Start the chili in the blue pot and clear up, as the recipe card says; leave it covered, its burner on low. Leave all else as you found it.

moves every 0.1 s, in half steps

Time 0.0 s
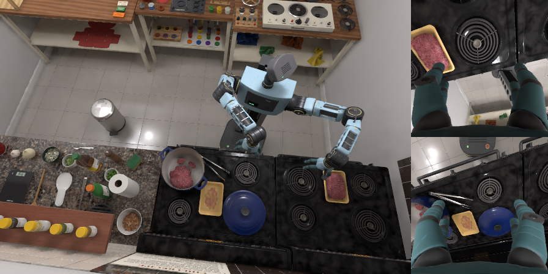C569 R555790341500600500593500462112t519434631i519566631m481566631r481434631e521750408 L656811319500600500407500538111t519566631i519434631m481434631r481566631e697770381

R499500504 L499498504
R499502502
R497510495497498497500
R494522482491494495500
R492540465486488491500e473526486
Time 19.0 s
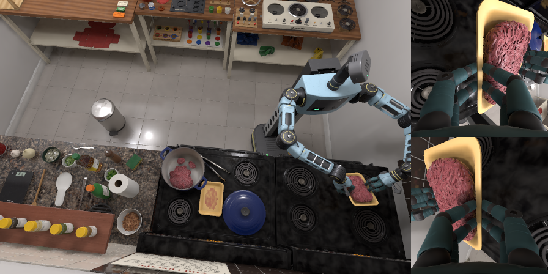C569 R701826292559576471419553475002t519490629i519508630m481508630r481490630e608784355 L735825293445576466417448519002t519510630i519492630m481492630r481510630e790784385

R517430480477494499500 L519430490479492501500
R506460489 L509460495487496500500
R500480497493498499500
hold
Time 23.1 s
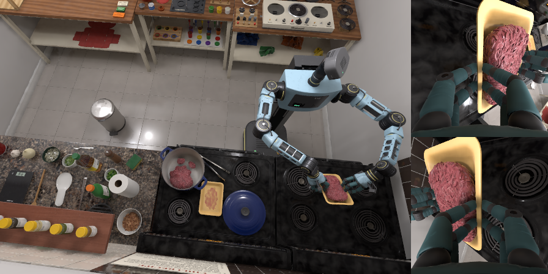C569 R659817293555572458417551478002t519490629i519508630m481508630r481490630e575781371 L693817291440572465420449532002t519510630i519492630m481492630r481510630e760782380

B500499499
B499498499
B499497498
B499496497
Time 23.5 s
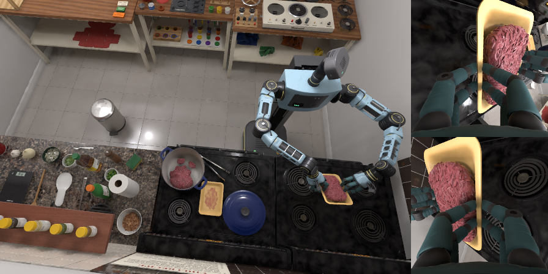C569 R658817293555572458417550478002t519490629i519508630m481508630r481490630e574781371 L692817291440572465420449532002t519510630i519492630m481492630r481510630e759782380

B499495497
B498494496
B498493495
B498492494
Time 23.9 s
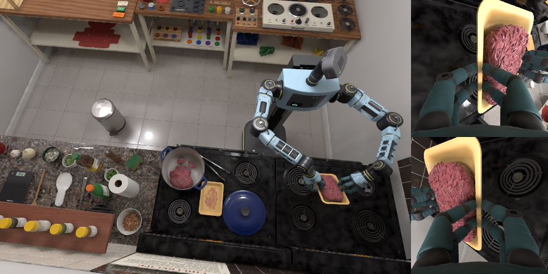C569 R654817294554572458416550479002t519490629i519508630m481508630r481490630e571781373 L688817292440572466420449533002t519510630i519492630m481492630r481510630e756782379

B498491493
B497490493
B497490493
B497490492
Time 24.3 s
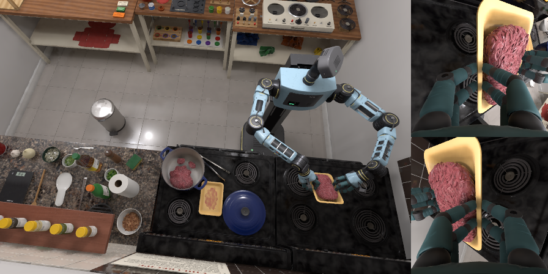C569 R646817295554572456416551481002t519490629i519508630m481508630r481490630e565781376 L680817292439572467421449535002t519510630i519492630m481492630r481510630e751782379

B497490492
B497489492
B497489492
B497489492
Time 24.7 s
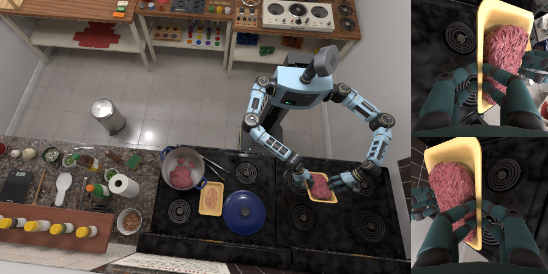C569 R638817297552572455415550483002t519490629i519508630m481508630r481490630e559781380 L672817293438572469422449537002t519510630i519492630m481492630r481510630e745782378

B497490492
B498490493
B498490493
B498491494
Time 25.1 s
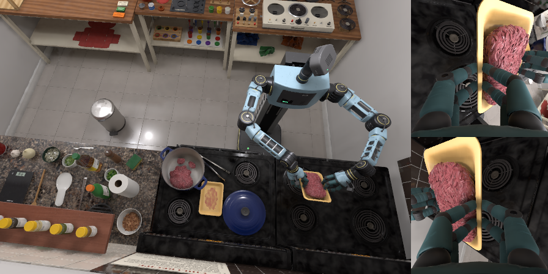C569 R631817299552572454415550484002t519490629i519508630m481508630r481490630e554781383 L665817294438572470423449538002t519510630i519492630m481492630r481510630e739782377

B497492494
B498493494
B498494495
B499495496
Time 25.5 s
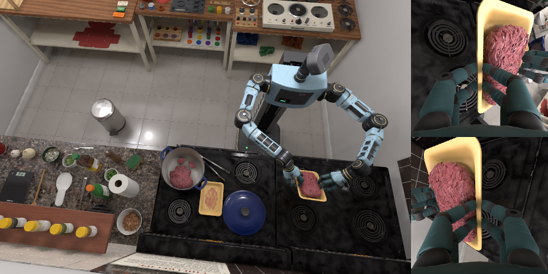C569 R626817300551572453415551486002t519490629i519508630m481508630r481490630e550781386 L660817295437572471423449539002t519510630i519492630m481492630r481510630e735782377

B499496497
B499497498
B499498499
hold
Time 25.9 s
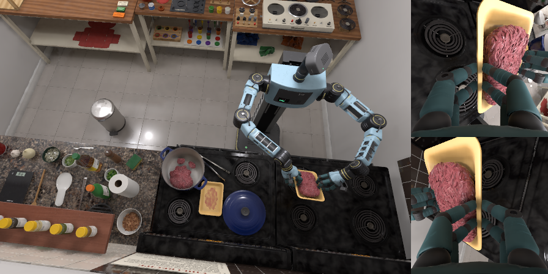C569 R624817301551572453415551486002t519490629i519508630m481508630r481490630e548781387 L658817296437572471424449540002t519510630i519492630m481492630r481510630e733782377

B500499499
B500498498
B499496497
B499495497
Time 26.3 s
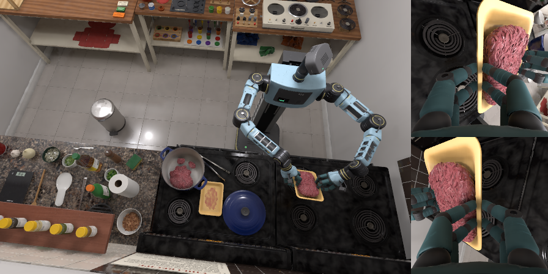C569 R623817301550573453415550487002t519490629i519508630m481508630r481490630e547781387 L656817296437572472424449540002t519510630i519492630m481492630r481510630e732782377

B498494496
B498493495
B498492494
B498491493
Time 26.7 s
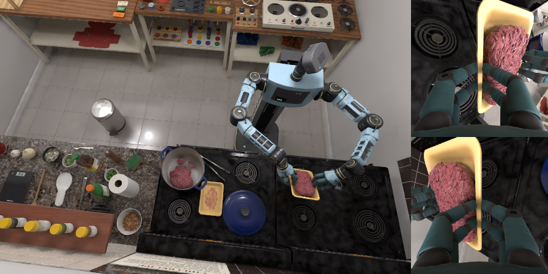C569 R617817303550572452415550488002t519490629i519508630m481508630r481490630e543781390 L651817297437572472424449541002t519510630i519492630m481492630r481510630e728782377

B497491493
B497490493
B497490492
B497489492
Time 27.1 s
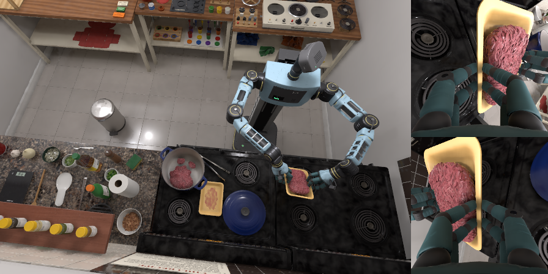C569 R610817305548572451414550490002t519490629i519508630m481508630r481490630e538781394 L643817298436572474425449543002t519510630i519492630m481492630r481510630e723782377

B497489492
B498489492
B498490492
B497491493
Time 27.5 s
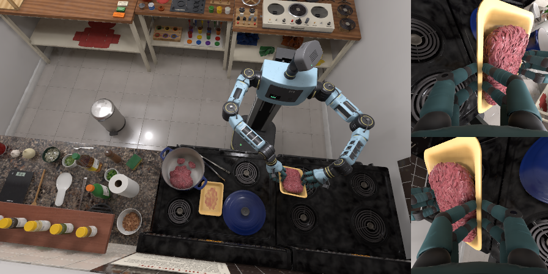C569 R602817307547572450414551492002t519490629i519508630m481508630r481490630e532781398 L636817300435572475426449545002t519510630i519492630m481492630r481510630e716782376

B497491494
B498491494
B498492494
B498494495
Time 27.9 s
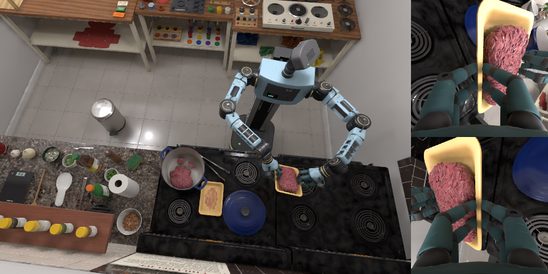C569 R596817310547572449414551493002t519490629i519508630m481508630r481490630e528781401 L630817302435572476427449546002t519510630i519492630m481492630r481510630e712782377

B498495496
B499496497
hold
B500499499
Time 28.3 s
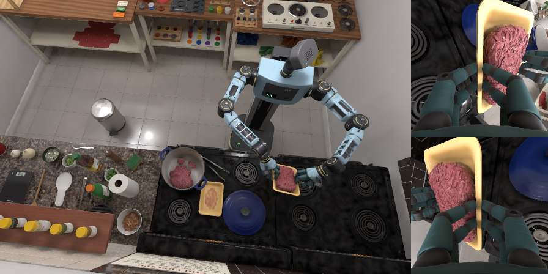C569 R594817310546572449414551494002t519490629i519508630m481508630r481490630e526781403 L627817302435572477427449546002t519510630i519492630m481492630r481510630e709782377

hold
B500498499
B499497498
B499496497
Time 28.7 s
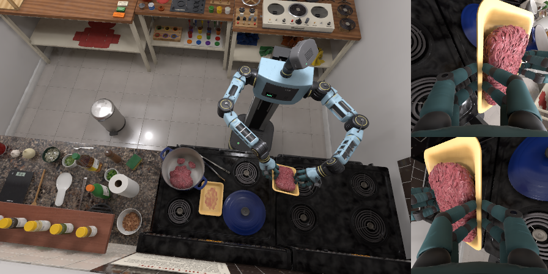C569 R593817311546572449414550494002t519490629i519508630m481508630r481490630e525781403 L626817302435572477428449547002t519510630i519492630m481492630r481510630e709782377

B499495496
B498493495
B498492495
B498492494
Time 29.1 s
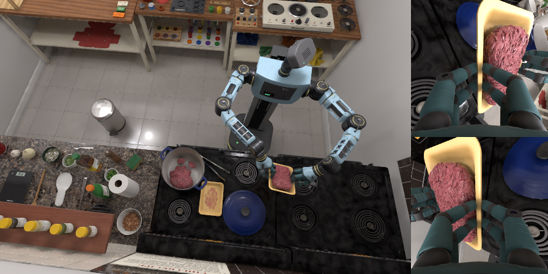C569 R588817313545572448414550495002t519490629i519508630m481508630r481490630e522781406 L621817304434572478428449548002t519510630i519492630m481492630r481510630e705782377

B498491493
B497490492
B497490493
B497490493
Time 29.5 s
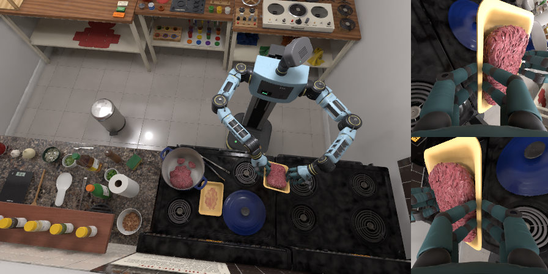C569 R581817315544572447414551497002t519490629i519508630m481508630r481490630e517781410 L614817306434572479429449549002t519510630i519492630m481492630r481510630e700782377

B497489492
B497489492
B497490492
B497490492
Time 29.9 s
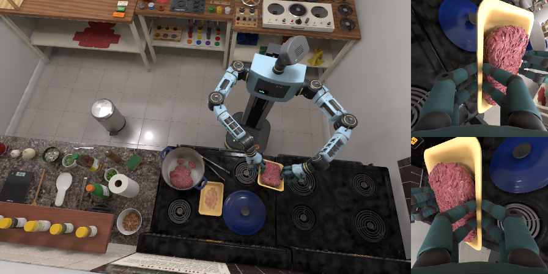C569 R575817318543572446414551499002t519490629i519508630m481508630r481490630e512781414 L608817308434572481430449551002t519510630i519492630m481492630r481510630e694782377

B497490493
B498491494
B498492494
B498493494
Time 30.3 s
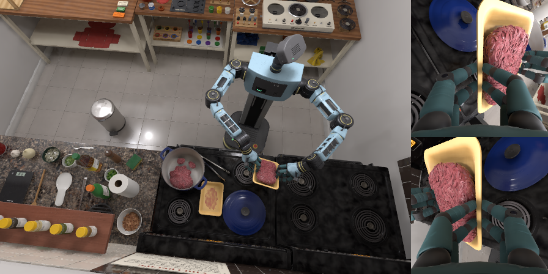C569 R568817321542572445414551501002t519490629i519508630m481508630r481490630e508781418 L600817310433572482431449552002t519510630i519492630m481492630r481510630e689782378

B498493495
B499495496
B499496497
hold
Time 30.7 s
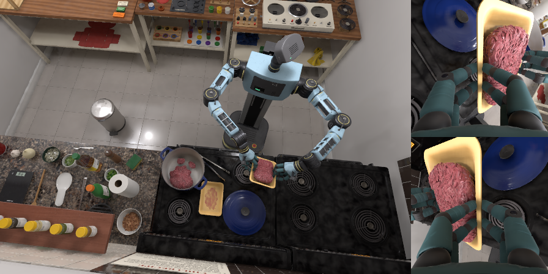C569 R564817323541572445414551502002t519490629i519508630m481508630r481490630e505781421 L597817312433572483432449553002t519510630i519492630m481492630r481510630e686782378

B499498499
B499495497
B497488491
B496484488
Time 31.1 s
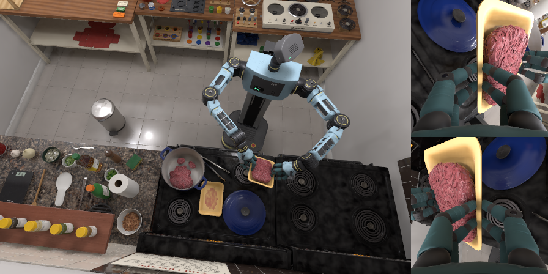C569 R561817325540573444414550503002t519490629i519508630m481508630r481490630e503781423 L593817313432572484433449554002t519510630i519492630m481492630r481510630e683782379

B497488491
hold
B501499499
B502499499
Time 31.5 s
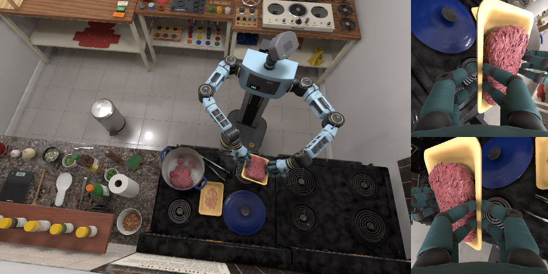C569 R555817327540572444414551504002t519490629i519508630m481508630r481490630e499781427 L587816315433572485433450555002t519510630i519492630m481492630r481510630e678782379

B503498499
B503496498
B504494496
B505493495
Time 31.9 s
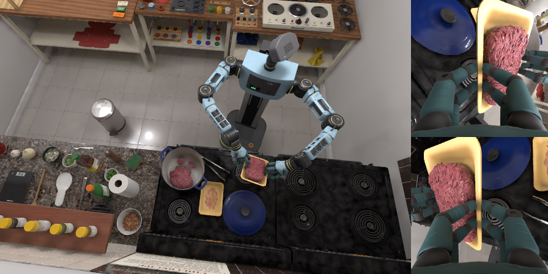C569 R552817327539572443414551505002t519490629i519508630m481508630r481490630e497781427 L584817314432572485434449555002t519510630i519492630m481492630r481510630e675782378

B505493496
B506493496
B506492496
B507492495
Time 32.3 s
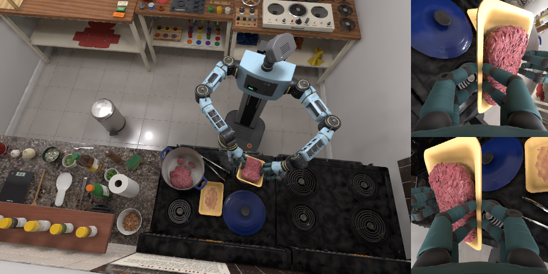C569 R547817326539573443414550506002t519490629i519508630m481508630r481490630e492781427 L579817313432572486435449556002t519510630i519492630m481492630r481510630e671782376

B507491494
B507491494
B506491495
B506492495
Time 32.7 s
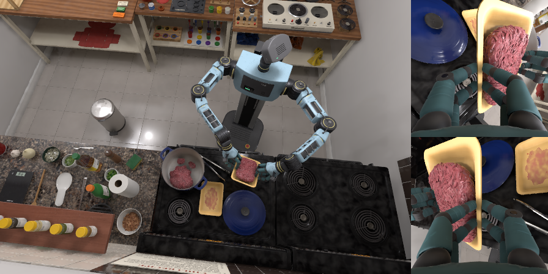C569 R540817326538572442414551507002t519490629i519508630m481508630r481490630e487781427 L571817312432572487435449557002t519510630i519492630m481492630r481510630e665782373

B507492495
B507492495
B506492495
B505493495
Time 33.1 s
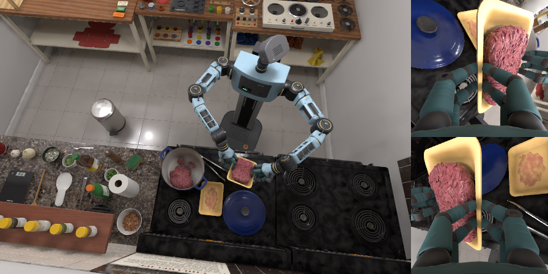C569 R534817325537572442414550508002t519490629i519508630m481508630r481490630e483781428 L565817311432572488436449558002t519510630i519492630m481492630r481510630e659782371

B504494496
B504495497
B503496498
B503497498
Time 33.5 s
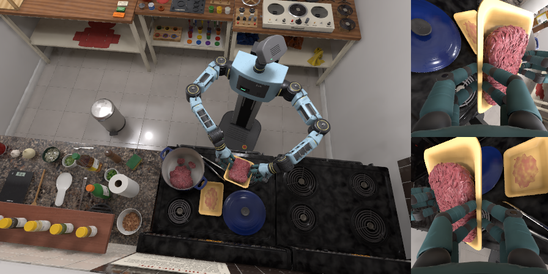C569 R530817325536572441414551509002t519490629i519508630m481508630r481490630e479781428 L561817311432572489437449559002t519510630i519492630m481492630r481510630e655782370

hold
B501499499
hold
B501499500
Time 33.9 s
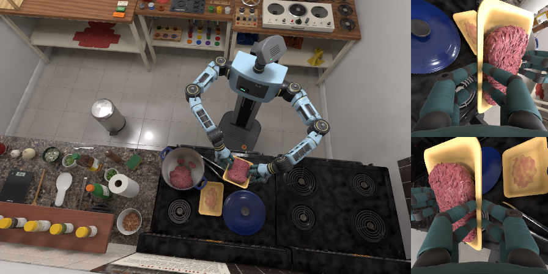C569 R529817325536572441414550509002t519490629i519508630m481508630r481490630e479781428 L560817311432572489437449559002t519510630i519492630m481492630r481510630e654782370

B501498499
B502497498
B503496498
B504496498
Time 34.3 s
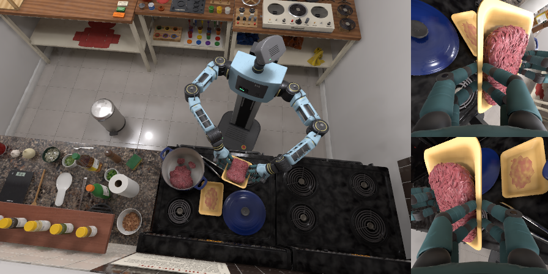C569 R527817325536572441414550510002t519490629i519508630m481508630r481490630e477781428 L558817311432572489437449559002t519510630i519492630m481492630r481510630e653782369

B504495497
B504495496
B505494496
B505493496
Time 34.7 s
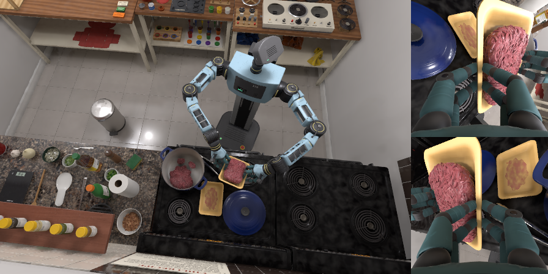C569 R523817325535572441414550511002t519490629i519508630m481508630r481490630e474781429 L554817310432572490438449560002t519510630i519492630m481492630r481510630e649782368

B506492495
B506492495
B507492495
B506492495
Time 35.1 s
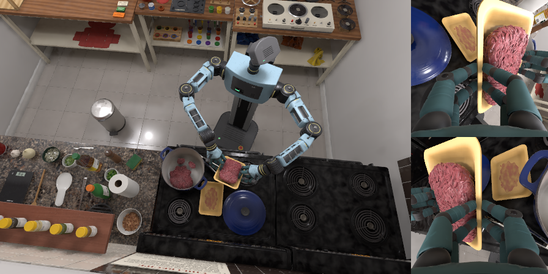C569 R516817325535572440415551512002t519490629i519508630m481508630r481490630e469781429 L547817310431572491439449561002t519510630i519492630m481492630r481510630e643782366

B507491495
B507491494
B507491494
B507491494
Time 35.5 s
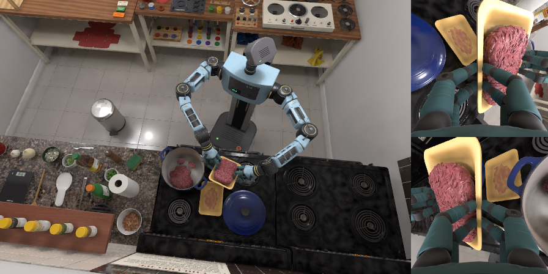C569 R510817325534572440415550513002t519490629i519508630m481508630r481490630e464781430 L541817309431572492440449561002t519510630i519492630m481492630r481510630e637782364

B507491495
B507491495
B506492495
B506492495
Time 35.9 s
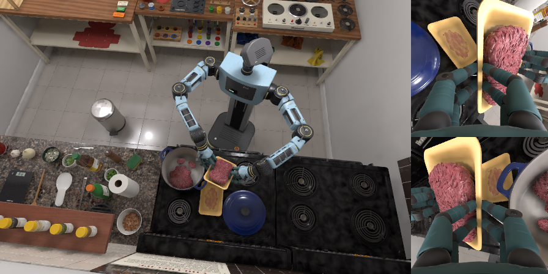C569 R503817325533572439415551515002t519490629i519508630m481508630r481490630e459781431 L533817309431572493441449562002t519510630i519492630m481492630r481510630e631782362

B506493495
B506493496
B505494496
B504494497
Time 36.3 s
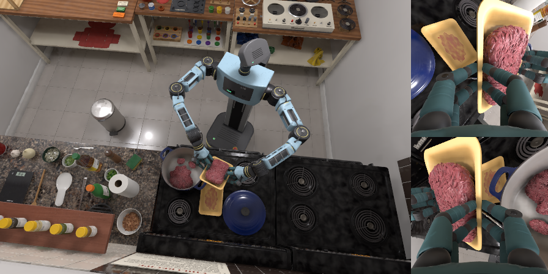C569 R497817325532572439415551516002t519490629i519508630m481508630r481490630e455781431 L528817308431572494441449563002t519510630i519492630m481492630r481510630e626782360

B504495497
B503496497
B503497497
B502497498
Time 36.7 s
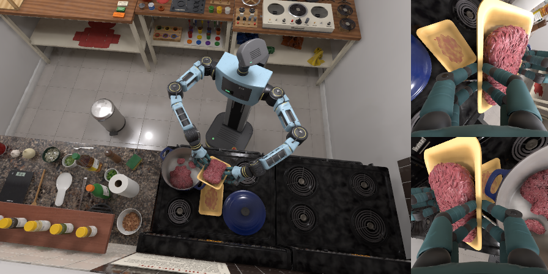C569 R494817325531572439415551516002t519490629i519508630m481508630r481490630e452781432 L524817309431572494442449564002t519510630i519492630m481492630r481510630e623782359

hold
hold
B500499500
B501499499
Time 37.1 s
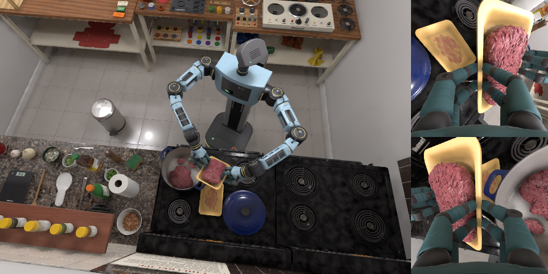C569 R494817325531572439415550516002t519490629i519508630m481508630r481490630e452781432 L524817309431572495442449564002t519510630i519492630m481492630r481510630e622782359

B502498499
B503497498
B503495497
B504495496
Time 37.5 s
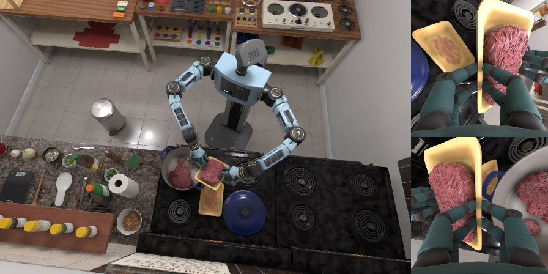C569 R491817325531572438415550517002t519490629i519508630m481508630r481490630e450781432 L521817308431572495442449564002t519510630i519492630m481492630r481510630e620782359

B505494496
B506493496
B506492496
B506492495
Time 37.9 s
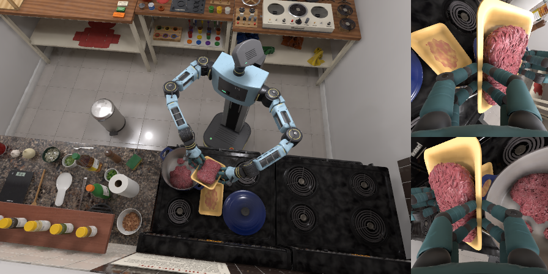C569 R486817325530572438416550518002t519490629i519508630m481508630r481490630e446781433 L515817308431572496443449565002t519510630i519492630m481492630r481510630e615782357

B506492495
B507492495
B507491495
B507491494
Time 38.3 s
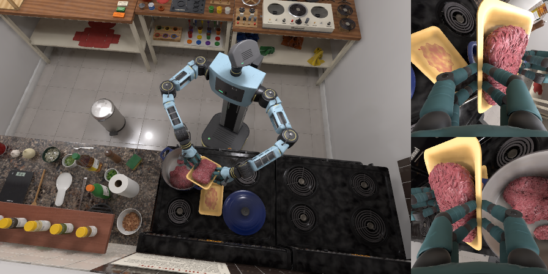C569 R479817326529572438416550519002t519490629i519508630m481508630r481490630e441781434 L508817308431572497444449566002t519510630i519492630m481492630r481510630e609782356

B506491494
B506492495
B506492495
B506493496
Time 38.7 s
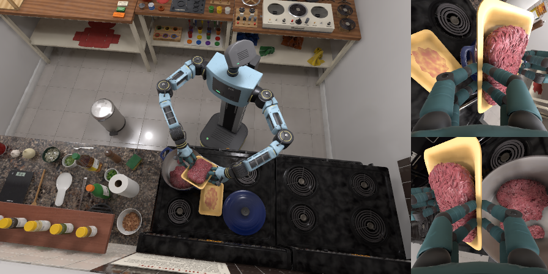C569 R473817327528572437416550520002t519490629i519508630m481508630r481490630e436781435 L502817309431572498445449566002t519510630i519492630m481492630r481510630e603782355

B505494496
B504495497
B504495497
B503496497
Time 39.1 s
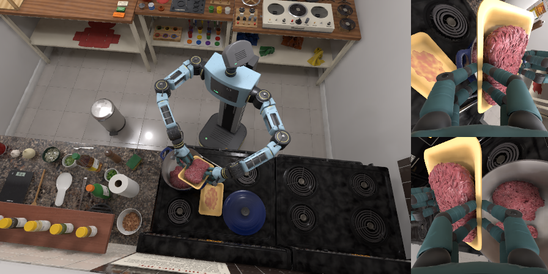C569 R469817327528572437416550521002t519490629i519508630m481508630r481490630e433781436 L498817309431572499446449567002t519510630i519492630m481492630r481510630e599782354

B502497498
hold
R501496506 B501499500
hold
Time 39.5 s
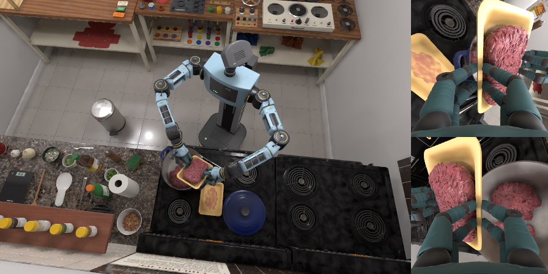C569 R467817327528572437416550521002t519490629i519508630m481508630r481490630e432781437 L496817309431572499446449567002t519510630i519492630m481492630r481510630e598782353

B502498499
B502497498
B503496497
B504495497
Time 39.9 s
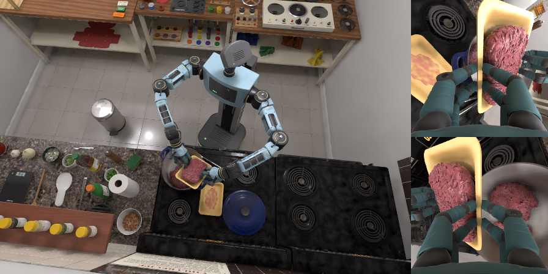C569 R465817327527572437417550522002t519490629i519508630m481508630r481490630e431781437 L494817309431572499446449567002t519510630i519492630m481492630r481510630e596782353

B505494496
B505493496
B506493495
B506492495
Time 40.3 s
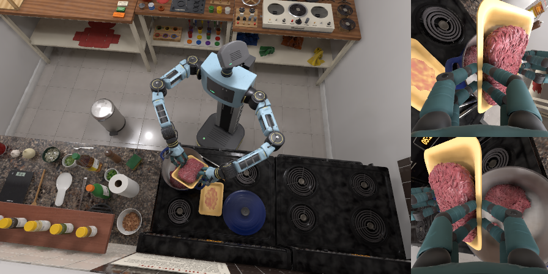C569 R460817328526572436417550523002t519490629i519508630m481508630r481490630e427781438 L488817309431572500447449568002t519510630i519492630m481492630r481510630e591782352

B507492495
B507492495
B507491495
B506491495
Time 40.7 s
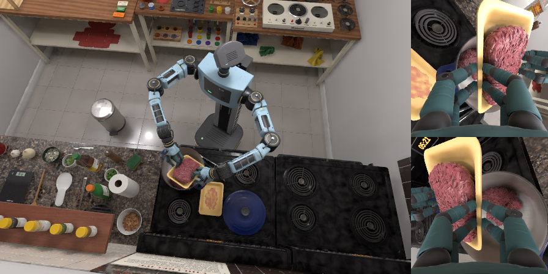C569 R453817329525572436417550524002t519490629i519508630m481508630r481490630e422781439 L481817309431572501448449569002t519510630i519492630m481492630r481510630e585782351

B506491495
B506492495
B506493495
B506493495
